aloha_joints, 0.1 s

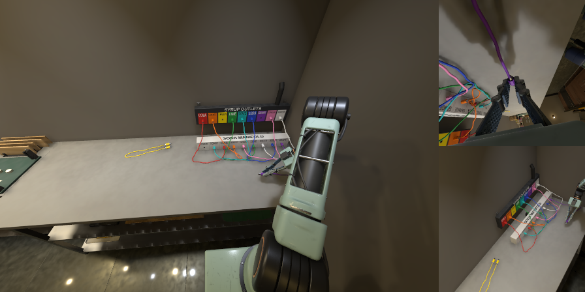R joints 28 58 -15 87 47 72 -158, 474 -169 78, 4 63 -77, -100 4 -2, 14. Torso joints 416. Base. Head -4 44. Camera 2 129 757, 72 -5 -69, -7 -100 0
[0.491, 1.018, -0.268, 1.519, 0.823, 1.249, -2.749, 0.10, 0.416, 0.000, 0.000, 0.000, -0.069, 0.767]

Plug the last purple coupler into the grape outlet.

[0.479, 0.914, -0.293, 1.586, 0.906, 1.234, -2.655, 0.00, 0.415, 0.000, 0.000, 0.000, -0.066, 0.769]
